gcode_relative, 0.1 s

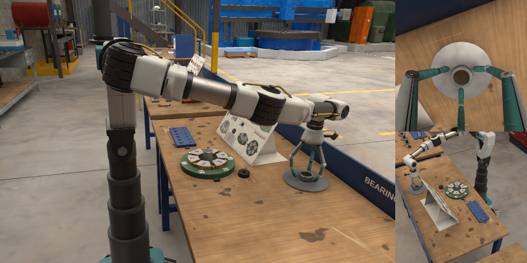R 705 -142 848, 0 0 -100, -77 -64 0, 70, tips 0 -41 199, 36 21 199, -36 21 200. Base. Camera -19 -991 1434, 28 89 -37, 96 -29 1

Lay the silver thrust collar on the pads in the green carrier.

G91 G1 X0.0 Y0.0 Z0.0 A0.0 B0.0 C0.0 S62.1
M100 (thumb) 0.0 2.7 0.0
M100 (index) -1.5 -0.8 0.0
M100 (middle) 2.1 -1.8 0.0
